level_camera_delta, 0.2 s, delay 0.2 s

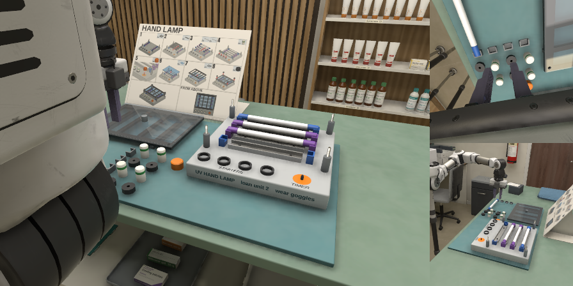R -225 260 580, 0 100 0, 38 0 93, 30. Base. Camera 394, 0 48 88, 100 -1 0

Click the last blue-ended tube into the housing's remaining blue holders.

R400507487500500500500 B500500500
